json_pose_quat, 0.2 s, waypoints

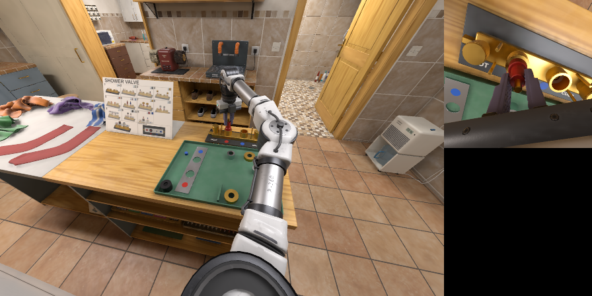R 896 154 969, 2 0 -100, 61 -79 1, 21. Base. Camera 251 21 1381, 72 19 -67, 25 -97 0
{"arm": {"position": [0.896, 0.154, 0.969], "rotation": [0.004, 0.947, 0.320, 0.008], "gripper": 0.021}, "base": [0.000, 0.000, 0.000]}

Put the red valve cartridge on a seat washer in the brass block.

{"arm": {"position": [0.896, 0.154, 0.958], "rotation": [0.003, 0.947, 0.320, 0.008], "gripper": 0.000}}
